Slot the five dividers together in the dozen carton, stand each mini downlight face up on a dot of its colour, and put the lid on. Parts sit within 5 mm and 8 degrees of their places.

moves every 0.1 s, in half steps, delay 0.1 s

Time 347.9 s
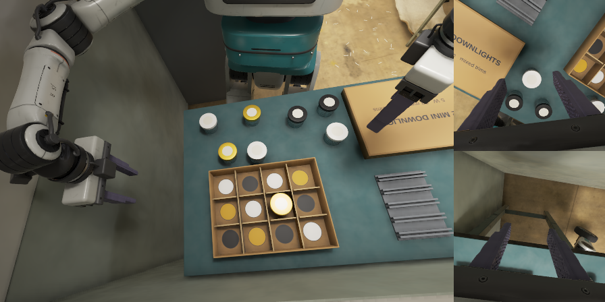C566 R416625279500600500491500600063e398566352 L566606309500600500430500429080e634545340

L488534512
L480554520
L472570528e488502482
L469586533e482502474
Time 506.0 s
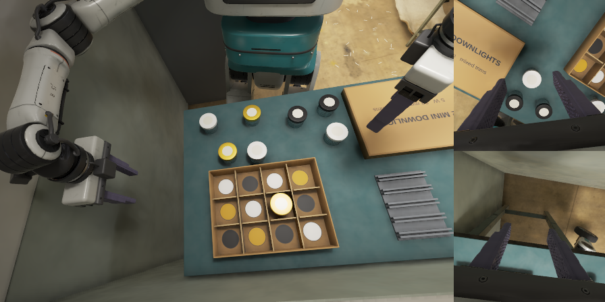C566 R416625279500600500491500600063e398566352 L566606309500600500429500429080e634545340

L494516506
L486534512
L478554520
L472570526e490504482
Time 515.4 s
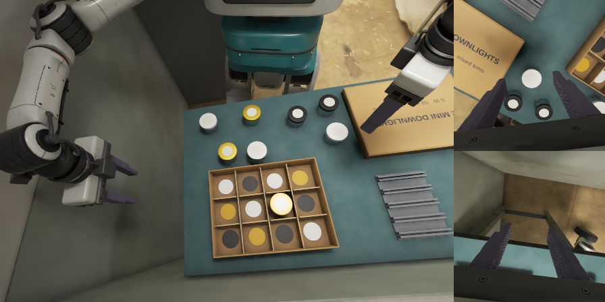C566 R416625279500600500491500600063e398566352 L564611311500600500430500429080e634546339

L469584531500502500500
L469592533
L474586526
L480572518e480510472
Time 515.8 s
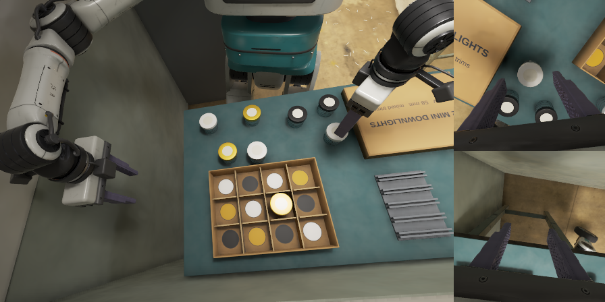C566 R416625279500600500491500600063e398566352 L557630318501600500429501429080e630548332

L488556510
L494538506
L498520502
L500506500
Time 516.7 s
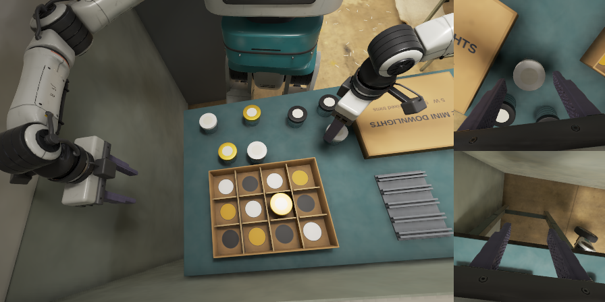C566 R416625279500600500491500600063e398566351 L555640320500600500429500429080e627550328

L522430478
L528414474e523484536
L530406471e519480534
L526412474
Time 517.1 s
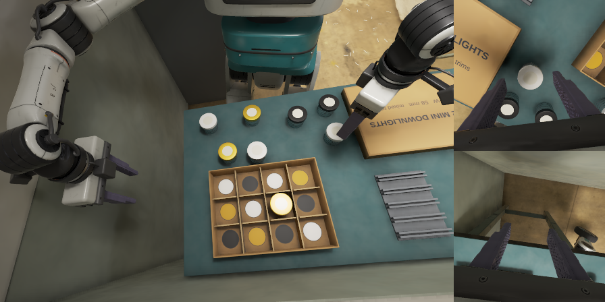C566 R416625279500600500491500600063e398566351 L560625315500600500429500429080e632548335

L524426478
L518444482
L512464488
L506482494
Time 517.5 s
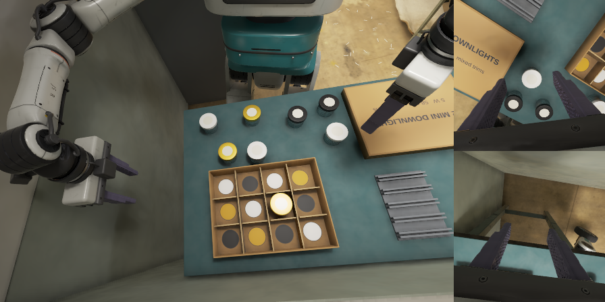C566 R416625279500600500491500600063e398566351 L565608310500600500429500429080e634546339

hold
hold
hold
L494516506
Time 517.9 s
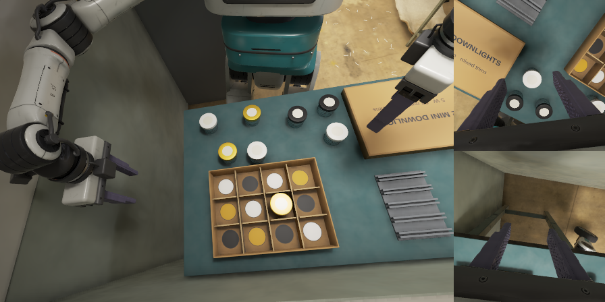C566 R416625279500600500491500600063e398566352 L566606309500600500429500429080e634545340

L486534512
L478554520
L472570528e488502482
L471584533e484502476
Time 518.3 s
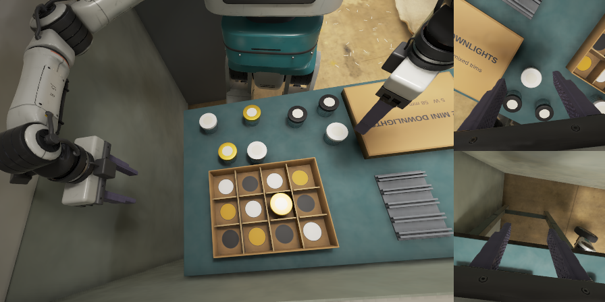C566 R416625279500600500491500600063e398566352 L562615313500600500429500429080e633546338

L469590533
L472586526
L480574518
L488556510
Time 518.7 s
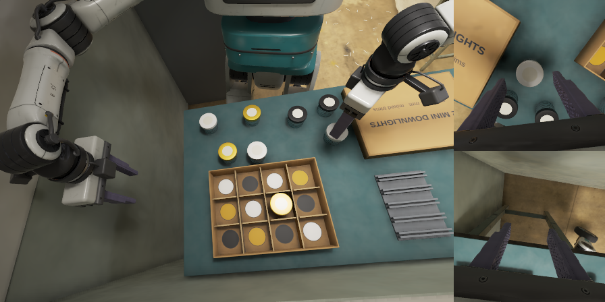C566 R416625279500600500491500600063e398566352 L556634319501600500429501429080e628548331

L494540506
L498520502
hold
hold
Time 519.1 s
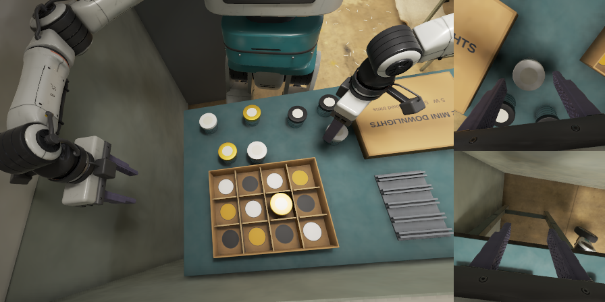C566 R416625279500600500491500600063e398566352 L555641320500600500429500429080e626551327

hold
hold
L506486496
L510468490e512486518
L516446484
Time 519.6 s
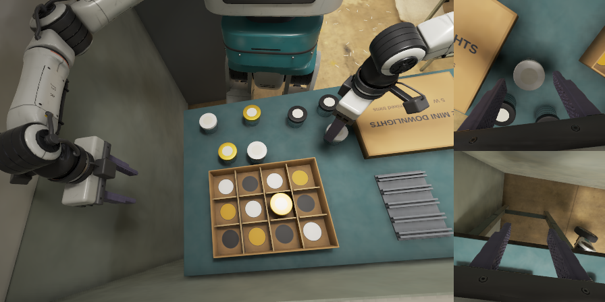C566 R416625279500600500491500600063e398566352 L556639319500600500429500429080e627551328

L522430478
L528414474
L530406471
L528412474
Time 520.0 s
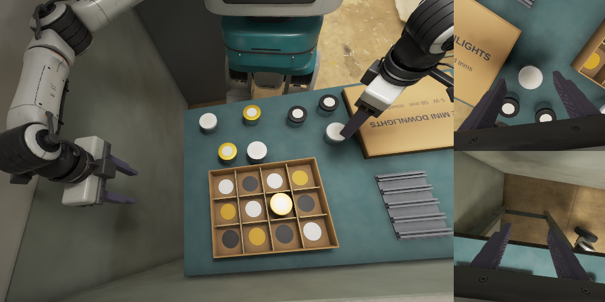C566 R416625279500600500491500600063e398566352 L561622314500600500429500429080e632548335

L524426478e506482518
L518446482
L512464488
L506482494
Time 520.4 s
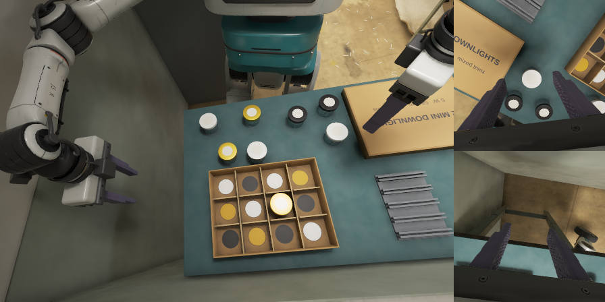C566 R416625279500600500491500600063e398566352 L565607310500600500429500429080e634545340

hold
L500500500
hold
L500502500
L494516506
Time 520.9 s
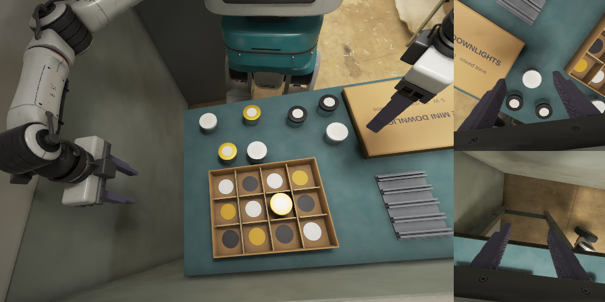C566 R416625279500600500491500600063e398566352 L566606309500600500429500429080e634545340

L488532512
L480552520
L472570526
L469586531500498500500e484504474
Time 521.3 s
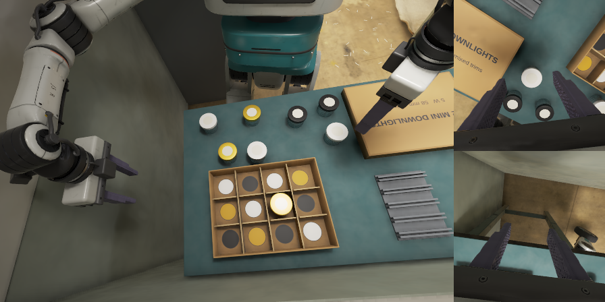C566 R416625279500600500491500600063e398566352 L562615313500600500429500429080e633546338

L469592533e477504468
L472584526
L480574518
L488556510
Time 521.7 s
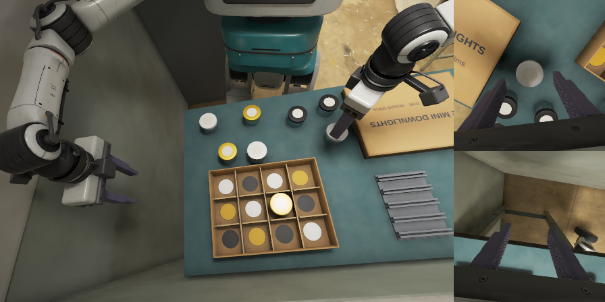C566 R416625279500600500491500600063e398566352 L556634319501600500430501429080e628547331

L494538506
L498520502
hold
hold
